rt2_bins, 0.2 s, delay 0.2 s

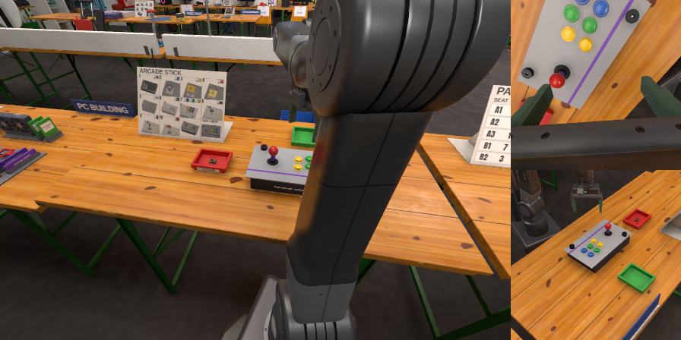R 458 157 243, 0 0 -100, -62 -79 0, 110. Base. Camera -94 38 569, 67 33 -67, 45 -90 0

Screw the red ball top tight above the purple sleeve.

1 128 128 128 128 128 128 0 128 128 128
